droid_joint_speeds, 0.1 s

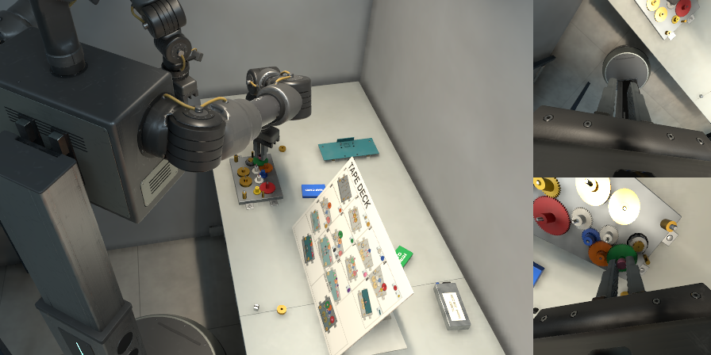R joints 71 9 -104 59 -66 -8 -33, 568 -134 52, 0 0 -100, 11 99 0, 14. L joints 110 -2 -105 119 -67 10 10, 372 5 314, 0 0 -100, -34 -94 0, 19. Torso joints 930. Base. Camera -530 -716 1231, 62 32 -72, 46 -89 1

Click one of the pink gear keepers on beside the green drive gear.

[0.00, -0.02, -0.01, -0.07, 0.01, 0.03, -0.04, 0.74, -0.01, 0.00, -0.01, -0.03, 0.00, 0.01, -0.03, 0.83, 0.000, 0.000, 0.000, 0.00]
